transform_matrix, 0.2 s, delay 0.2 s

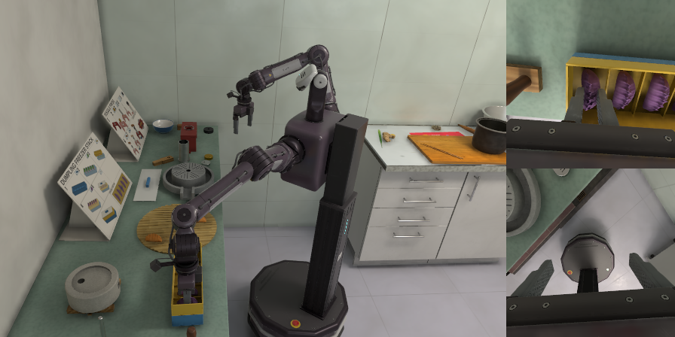R 439 -62 244, 0 0 -100, 0 -100 0, 110. L 53 809 92, 0 0 -100, 64 -77 0, 18. Base. Camera -536 1470 1055, 44 -75 -50, -84 -54 6
right matrix: 1.000 0.000 -0.002 0.439 0.000 -1.000 -0.002 -0.062 -0.002 0.002 -1.000 0.244; gripper: 0.110
left matrix: 0.772 0.636 0.002 0.053 0.636 -0.772 -0.003 0.809 -0.001 0.003 -1.000 0.092; gripper: 0.018
base: 0.000 0.000 0.000

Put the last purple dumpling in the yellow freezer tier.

right matrix: 1.000 0.000 -0.001 0.439 0.000 -1.000 -0.002 -0.063 -0.001 0.002 -1.000 0.244
left matrix: 0.771 0.636 0.000 0.053 0.636 -0.771 0.005 0.808 0.003 -0.004 -1.000 0.083; gripper: 0.031
